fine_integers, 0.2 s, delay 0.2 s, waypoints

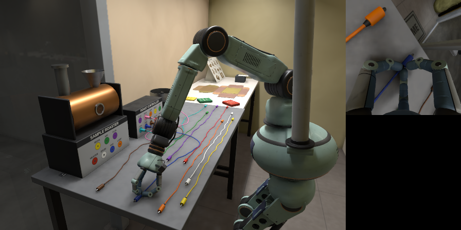R 385 497 6, 10 59 -80, 92 25 29, 8, tips 0 -11 132, 13 8 132, -8 5 133. Base. Camera 4 1033 534, 40 -85 -34, -91 -42 -1
38534,49662,648,-15762,-22561,-8186,754,0,-1078,13217,1319,786,13199,-752,525,13257,0,0,0

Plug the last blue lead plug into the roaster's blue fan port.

38516,49654,1033,-15802,-22554,-8191,0,0,-814,13090,831,463,12971,-399,263,12963,-29,27,0
